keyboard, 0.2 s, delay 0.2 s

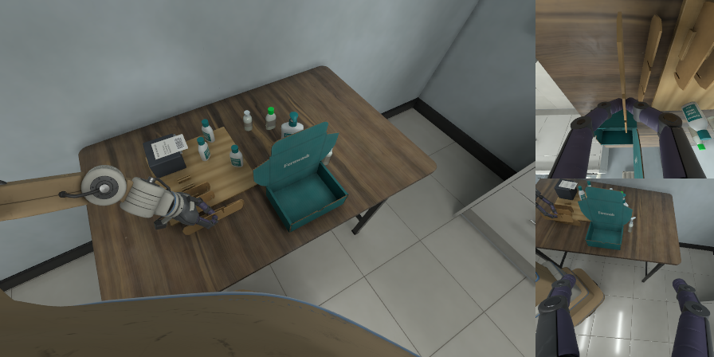R 434 317 105, -33 73 60, 85 -6 53, 126, tips 0 -74 146, 0 74 147. L -159 653 293, 41 88 23, -49 1 87, 0, tips 0 7 145, 0 -7 146. Base. Head 12 57. Camera 761, 0 84 54, 100 0 0

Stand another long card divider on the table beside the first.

R> d1 L> d13 f16 s14
